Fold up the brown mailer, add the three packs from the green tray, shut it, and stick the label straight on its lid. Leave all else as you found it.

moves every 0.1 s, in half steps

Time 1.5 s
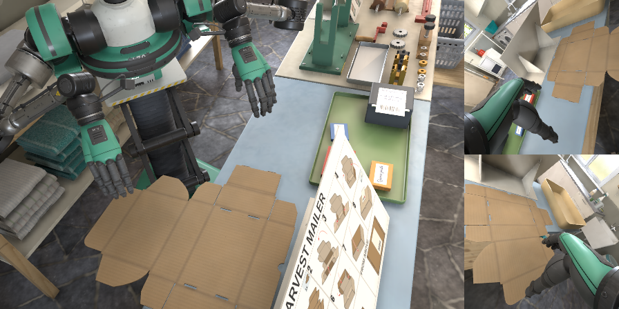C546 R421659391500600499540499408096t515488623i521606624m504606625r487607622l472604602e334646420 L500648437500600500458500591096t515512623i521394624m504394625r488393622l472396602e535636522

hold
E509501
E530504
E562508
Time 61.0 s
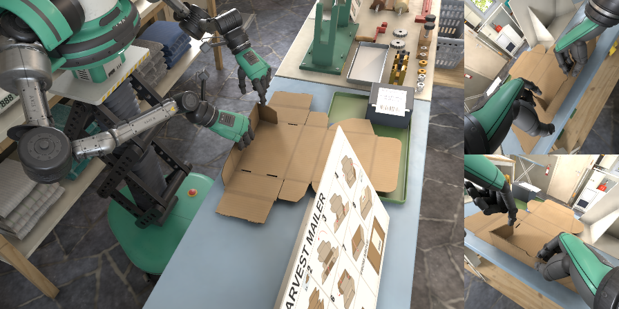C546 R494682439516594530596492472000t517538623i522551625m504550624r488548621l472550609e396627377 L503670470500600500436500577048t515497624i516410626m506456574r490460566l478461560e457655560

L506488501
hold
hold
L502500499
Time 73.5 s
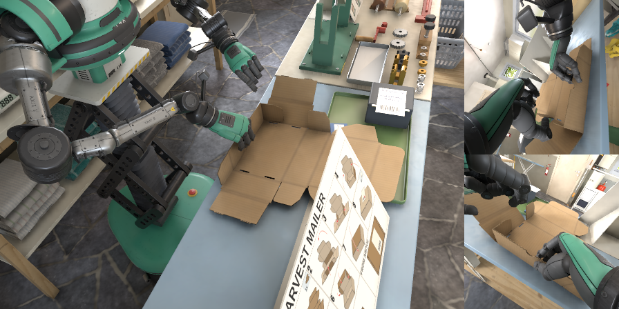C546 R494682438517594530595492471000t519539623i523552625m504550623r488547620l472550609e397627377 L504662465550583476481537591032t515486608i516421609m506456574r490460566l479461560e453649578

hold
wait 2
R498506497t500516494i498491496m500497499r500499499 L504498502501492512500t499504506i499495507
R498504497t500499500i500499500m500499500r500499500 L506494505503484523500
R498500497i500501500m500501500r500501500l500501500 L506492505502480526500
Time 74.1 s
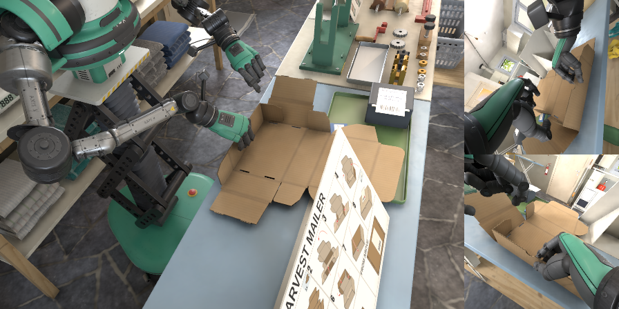C546 R493682438516594530595493471000t519537624i523552625m503550624r488547621l472550609e397627376 L505662466543588481470534589038t515489614i515416616m506456574r490460566l479461560e454650576

R498498497t500499500i500502500m500502500r500502500l500502500 L506492505504480525500t500502502
R496494501t500500499i500503500m500503500r500503500l500503500 L508492507504480525500
R494492505t500499499i500503500m500503500r500503500l500504500 L506492508504480525500
R494488505t498492500i500510500m500511501r500511500l500510500 L506492508502480526500
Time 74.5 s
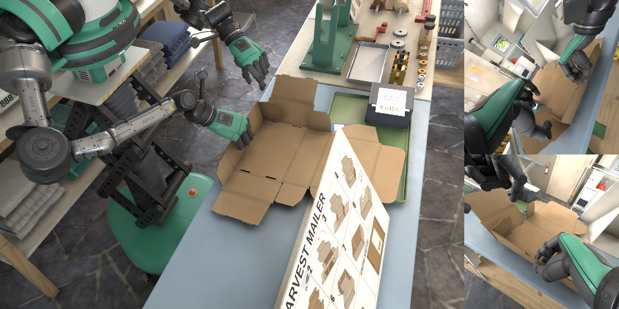C546 R492681438516594530595493471005t519535623i523555625m503553624r488551621l472553609e396627376 L506660468527596488451524584040t515491615i515416616m506456574r490460566l479461560e456652570

R492480503t497484501i499515500m500513501r500516501l500517500 L506492508504482525500
R491460502498498501500t497482501i499518500m500517501r500519501l500518500 L504494505502490516500
R489446496496496501500t498482501i499519500m500518501r500519501l499518501 L501498502
R484448479486492498500t499486500i499516500m501516501r500520500l500516500
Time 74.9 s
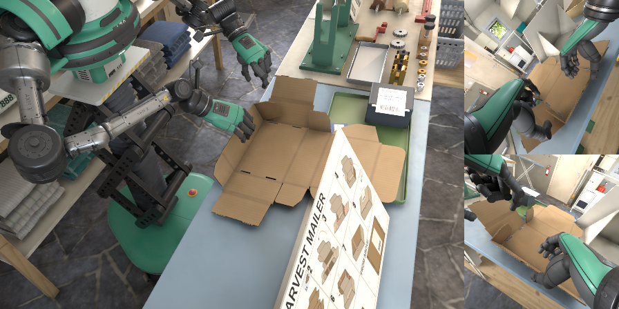C546 R490672438516595528596492473047t515514624i522577625m503575625r488574622l471576610e395623374 L506660469518598490444519581040t515491615i515416616m506456574r490460566l479461560e458652566

R477458463478486497500t499493500m501513500r500513500l501511500
R477466453473484498500r500508500l501508499
R477474450472482496500
R477478450472482496500
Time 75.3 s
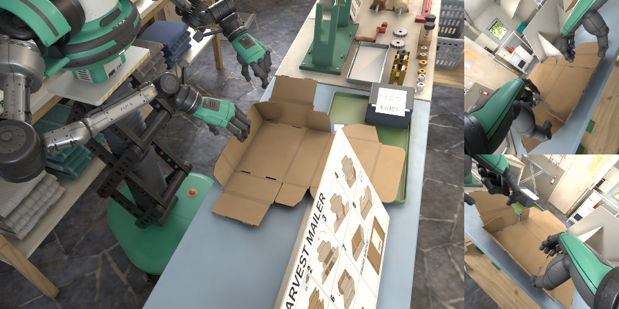C546 R485665427516598510598485487060t515510624i521584625m504584625r488585622l472586609e389616370 L506660469518598490444519581040t515491615i515416616m506456574r490460566l479461560e458652566

R477476450470482497500l500501500e464464485
R477476450470482497500e463464488
R479478453473484498500
R487488472483492498500
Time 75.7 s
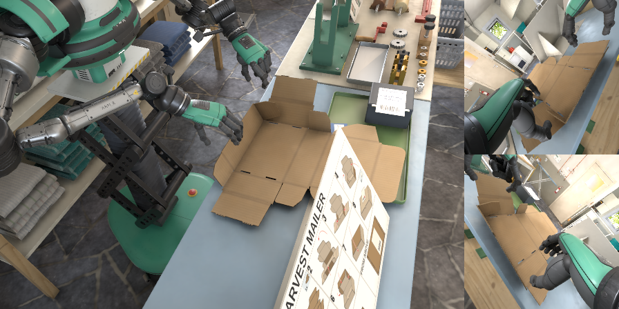C546 R481661417518598493598482502060t515510624i521584625m504584625r488585622l472587609e380609368 L506660469519598490444519581040t515491615i515416616m506456574r490460566l479461560e458652567

R496496491
R499500498500500500500
hold
hold
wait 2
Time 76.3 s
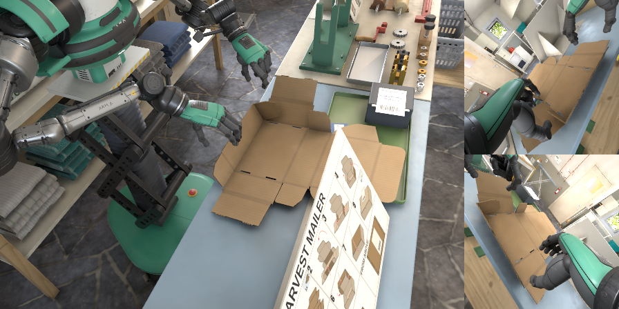C546 R480660415519598491598482503060t515510624i521584625m504584625r488585622l472587609e379609367 L506660469519598490444519581040t515491615i515416616m506456574r490460566l479461560e458652567

L498498501
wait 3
Lt500500501i500499501m500500501
Lt501504505i501494506m499499512r499500503l500500501
Lt503512508i503486509m498489533r499499525l501502514
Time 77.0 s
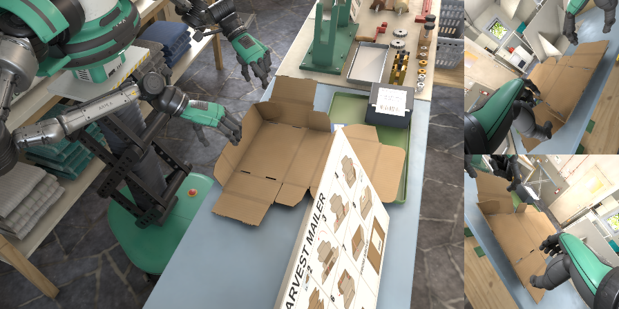C546 R480661415519598491598482503060t515510624i521584625m504584625r488585622l472587609e379609367 L506659469519598490444519581045t515493618i515411620m506457582r490460568l479462561e458652567

Lt500517507i504484507m498459547r496473551l499490538
Lt498516503i505488502m499446538r496448551l494460546
Lt499509500i504494499m500455517r498437528l491439529
Lt500504499m500476501l494446505
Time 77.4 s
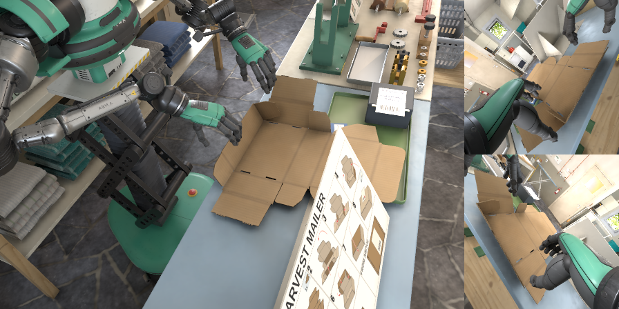C546 R480661415519598491598482503060t515510624i521584625m504584625r488585622l472587609e379609367 L506659469519598490444519581096t515511623i520396625m504403626r487405623l472414610e458652567

Lm500487499r501483498l499474495
Lr501493499l500489495
Rt500499500i499501500m500499500 Ll500495497
Rt500495501i498506501m500489497r500493499l501499500
